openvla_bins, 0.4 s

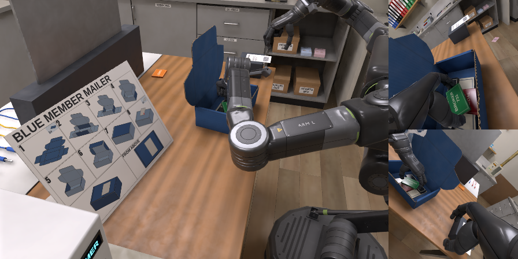R 334 -333 1201, 0 81 59, -98 -10 14, 49, tips 15 14 124, 23 79 125, 6 79 125, -10 40 66, -21 39 59. L 137 -93 1121, 0 81 59, 10 59 -80, 74, tips 15 -3 124, 24 -92 126, 7 -92 125, -10 -42 56, -22 -42 51. Base. Camera 637, 0 -81 -59

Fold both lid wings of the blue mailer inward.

128 128 128 128 128 128 131 128 128 128 128 128 128 128 128 128 128 128 128 128 128 128 129 104 110 128 128 128 235 128 134 128 128 123 128 128 124 128 128 129 132 128 129 132 128 128 128
